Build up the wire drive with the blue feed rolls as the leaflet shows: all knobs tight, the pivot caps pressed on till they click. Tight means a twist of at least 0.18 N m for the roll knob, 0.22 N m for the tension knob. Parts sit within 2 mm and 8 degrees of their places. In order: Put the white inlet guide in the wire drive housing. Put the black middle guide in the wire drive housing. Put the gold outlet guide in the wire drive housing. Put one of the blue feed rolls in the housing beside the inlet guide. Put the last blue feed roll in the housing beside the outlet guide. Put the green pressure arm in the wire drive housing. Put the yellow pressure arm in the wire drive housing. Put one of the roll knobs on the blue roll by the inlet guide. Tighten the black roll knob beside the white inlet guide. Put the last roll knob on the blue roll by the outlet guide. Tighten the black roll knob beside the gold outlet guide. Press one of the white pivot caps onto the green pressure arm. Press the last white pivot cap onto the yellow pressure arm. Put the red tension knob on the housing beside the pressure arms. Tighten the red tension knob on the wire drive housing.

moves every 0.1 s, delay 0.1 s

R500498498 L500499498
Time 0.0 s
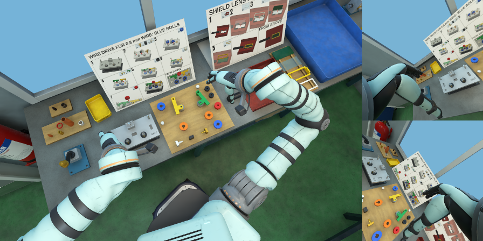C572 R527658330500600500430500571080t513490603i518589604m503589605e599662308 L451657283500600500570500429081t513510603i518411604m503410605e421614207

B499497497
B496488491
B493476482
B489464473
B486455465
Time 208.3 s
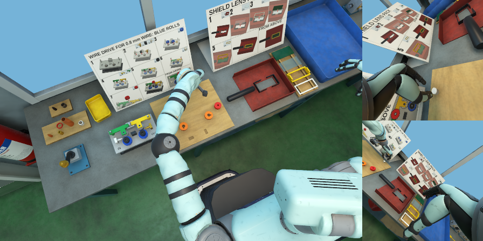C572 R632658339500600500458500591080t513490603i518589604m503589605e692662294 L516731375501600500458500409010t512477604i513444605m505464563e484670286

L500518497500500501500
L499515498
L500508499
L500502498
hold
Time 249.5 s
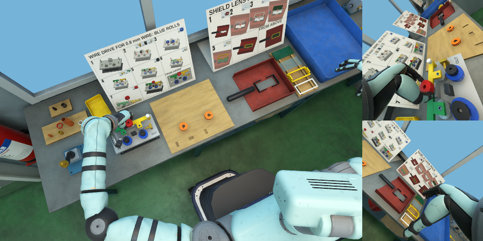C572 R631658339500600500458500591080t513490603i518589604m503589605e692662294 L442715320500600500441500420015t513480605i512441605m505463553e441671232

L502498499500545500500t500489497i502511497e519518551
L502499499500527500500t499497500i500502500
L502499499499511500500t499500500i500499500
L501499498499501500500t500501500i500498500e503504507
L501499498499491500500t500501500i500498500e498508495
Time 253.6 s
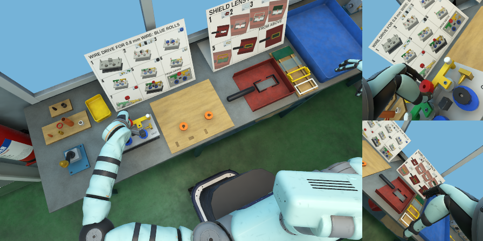C572 R631657339500600500458500591080t513490603i518589604m503589605e692662294 L442716320500600499514499401014t512479604i513440606m506463554e441664224

L501499500501554499500
L501499500501555500500
L502498499501555500500
L502498499500553500500e517518554
L502498499500542501500t500491498i500509498e518515550
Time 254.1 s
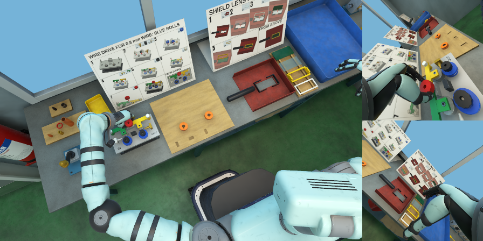C572 R631658339500600500458500591080t513490603i518589604m503589605e692662294 L441715320501600501423501436015t514480604i513441605m506462553e443674238

L502499499499523501500t500499500i500501500
L501499498499508501500t499501500i500499500e507505515
L501499498499500501500t499501500i501498500
L501499499499488501500t500501500i501498500
L500499499499469500500t500501500i500497500
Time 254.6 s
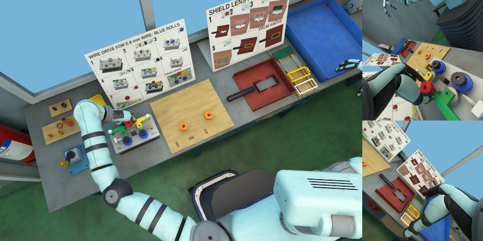C572 R632658339500600500458500591080t513490603i518589604m503589605e692662294 L442715320501600501404501471019t514483604i513440606m506462553e448679250

L500499498499454500500t500502500i500496500
L500498497500448500500
L500498498501446500500t500502499
L500498499501446500500t500501500m500501503
L501499499501446500500m500500505
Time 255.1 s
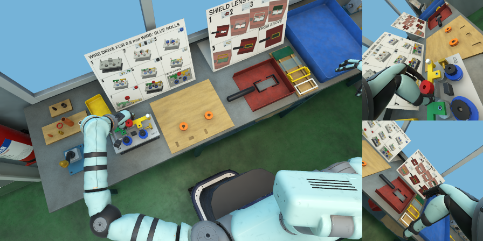C572 R631657339500600500458500591080t513490603i518589604m503589605e692662294 L442716320500600499455499411024t513485604i513436606m506462553e441677229

L501499499501445500500i499500500m500500505
L501498500501445500500t499500500m500500505
L501498500500446500500m500501504
L500498499500446501500m500501504
L499498499500445501500
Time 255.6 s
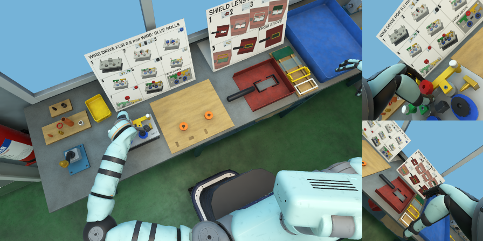C572 R632658339500600500458500591080t513490603i518589604m503589605e692661294 L442716320502600499553498415024t513486604i513436606m506463560e440669227

L500498499500445501500
L500497500499445502500
L500497500499451502500
L500497499499462502500
L500497498499471501500
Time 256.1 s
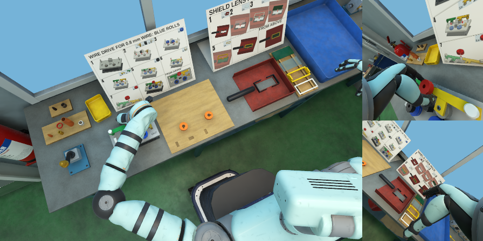C572 R632658339500600500458500591080t513490603i518589604m503589605e692662294 L442716320502600501600498499024t512486604i513436606m506464562e446666246

L501498499499474500500e517479525
L500499499499478500500t500496500i500505500e521466523
L499497499500487501500t500495500i500506500
Li500506500
Lt500496500i500501500
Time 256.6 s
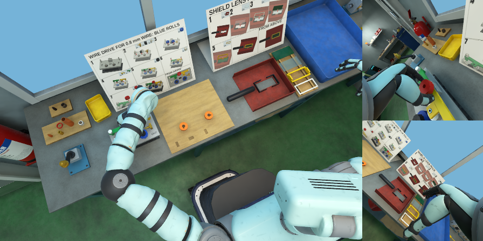C572 R632658339500600500458500591080t513490603i518589604m503589605e692661293 L442716320500600500591499541020t512483604i512438606m506464562e454654257

Lt500496500
Lt500496500
L500498498500507500500i501507499
L500499498500527500500t501492498i502514497m500500498
L500499498500545500500t501486496i502520495m500500497
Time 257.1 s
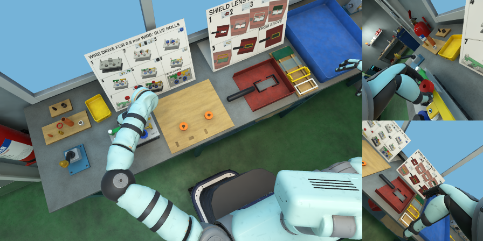C572 R632658339500600500458500591080t513490603i518589604m503589605e692661293 L442716320500600500593500537016t513480605i512438606m506464562e454655256

L500499498501553500500t501486496
L500499499501554499500t501485496i503519495m500500497
L500499499500554499500t500485496m500500497e485508457
L501499499501554500500
L501499499501555500500m500500497
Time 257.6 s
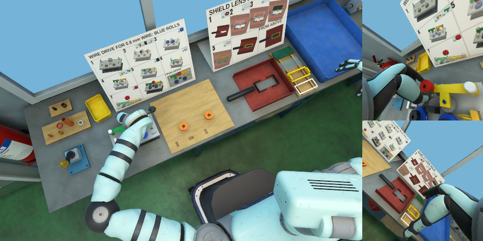C572 R631657339500600500458500591080t513490603i518589604m503589605e692661294 L442716320501600499585499447014t514479604i513441606m506464558e443660235

L501499499501555499500
L501499499501554499500
L500499499501554499500m500500498
L500499500501554499500
L501499500501554499500
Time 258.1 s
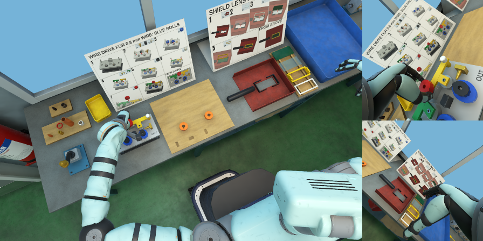C572 R631657339500600500458500591080t513490603i518589604m503589605e692662294 L442716320500600499498499400014t512479604i513441606m506463555e441665224

L501499500500554499500m500499499
L501499500500554500500
L501498500501553500500e515518552
L502498499500546500500t501489497i501512497e519518553
L502499499499528501500t500497500i500503500
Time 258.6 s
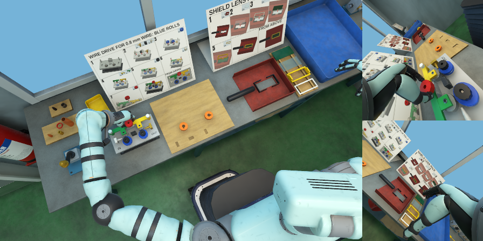C572 R631658339500600500458500591080t513490603i518589604m503589605e692662294 L441716320501600501414501449015t513480604i514441606m506463553e444675242

L501499499499511501500t499500500i500499500
Lt499501500i500498500
L501499498t499501500i501498500
Lt499502500i500497500
Lt499504500i500496500m500501503
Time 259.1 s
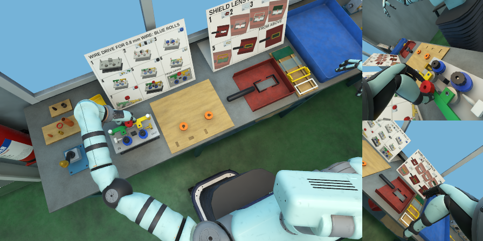C572 R632658339500600500458500591080t513490603i518589604m503589605e692662294 L442716320501600500404501472019t513483605i513439606m506463553e448678251

Lm500500505
Lt500502500m500500505
L501499498500494500500m500500505e499508496
L500499498500473500500m500500504
L499498498500454500500
